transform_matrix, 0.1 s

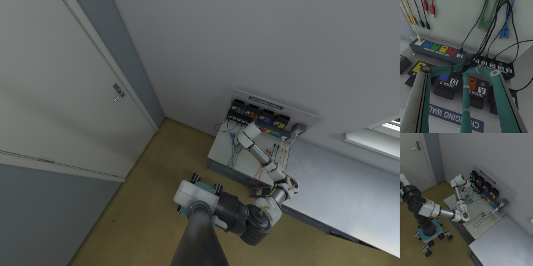R 636 -162 1007, 57 -15 -81, 30 95 3, 4, tips 0 -17 197, 1 3 199, -5 2 200. Base. Camera 36 18 1942, 38 18 -91, 41 -91 0
matrix: -0.762 0.304 0.572 0.636 0.265 0.952 -0.153 -0.162 -0.591 0.034 -0.806 1.007; gripper: 0.004; thumb: 0.000 -0.017 0.197; index: 0.001 0.003 0.199; middle: -0.005 0.002 0.200
base: 0.000 0.000 0.000

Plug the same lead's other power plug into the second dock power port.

matrix: -0.791 0.107 0.602 0.645 0.113 0.993 -0.028 -0.124 -0.601 0.046 -0.798 1.018; gripper: 0.057; thumb: 0.000 0.013 0.185; index: -0.039 -0.023 0.172; middle: 0.040 -0.023 0.170
